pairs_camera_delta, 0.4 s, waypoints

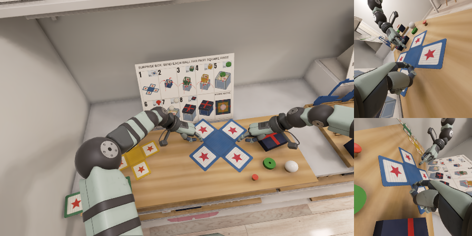R 314 95 759, 0 60 80, -97 -18 14, 0, tips 28 65 80, 24 92 102, 5 33 53, -8 31 49. L 50 94 777, 11 60 79, -99 16 1, 0, tips 28 -65 79, 24 -92 102, 4 -34 53, -9 -32 50. Base. Camera 715, -5 -61 -79

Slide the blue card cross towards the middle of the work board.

R: position x=+1 y=+9 z=+12 thumb thumb_x=+0 thumb_y=+0 thumb_z=+0 index index_x=+0 index_y=+0 index_z=+0 middle middle_x=+0 middle_y=+0 middle_z=+1 ring ring_x=+0 ring_y=+0 ring_z=+1 | L: position x=+3 y=+7 z=+18 thumb thumb_x=+0 thumb_y=+0 thumb_z=+0 index index_x=+0 index_y=+0 index_z=+1 middle middle_x=+0 middle_y=+0 middle_z=+0 ring ring_x=+0 ring_y=+1 ring_z=+1 | base forward=+0 left=+0 turn_left=+0.0
